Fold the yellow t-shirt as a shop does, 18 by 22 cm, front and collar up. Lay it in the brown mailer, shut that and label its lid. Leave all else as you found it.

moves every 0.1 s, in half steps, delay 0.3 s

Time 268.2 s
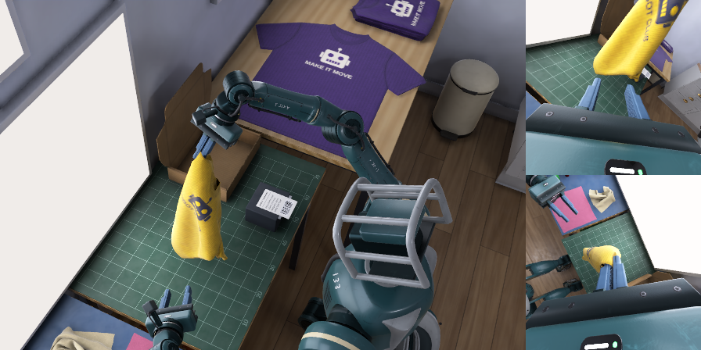C552 R472769469458587474422479559003e561757490 L462830413506539592596471506044e503831306

R500500504494524496500 L506500513504496504500
R503502505492526497500 L505502515504496504497
R504502507491528496500 L506502517504498504497
R501500506491530496500 L509502518506498504500
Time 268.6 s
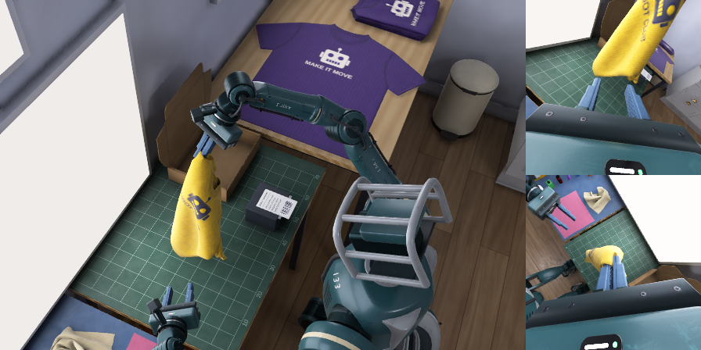C552 R472769470457587476429484569003e562756490 L463831415504537593596474507044e504831305

R500502504490532494500 L510500520507496505500
R503502505488534495500 L508500521507494505500
R504502507489534496500 L508502521505496506500
R504502507489534496500 L508502521505496506500
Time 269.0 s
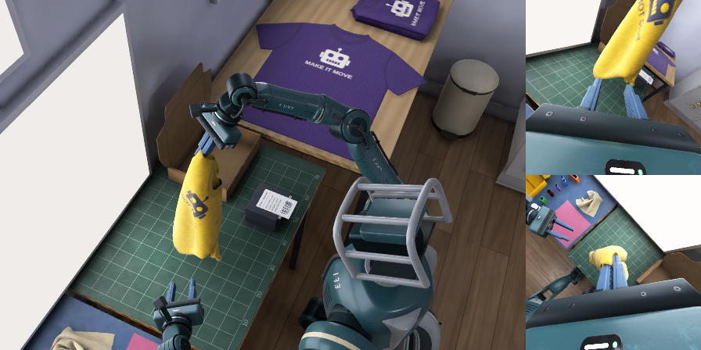C552 R472770471455587480445491583003e564754490 L465831419500533594597476508041e504832305

R504502507490534494500 L511502521508496507500
R504502507490534494500 L510502520508496507500
R503502505490536494500e499500498 L508502521507496505500
R503504505488536495500 L508500521507496505497
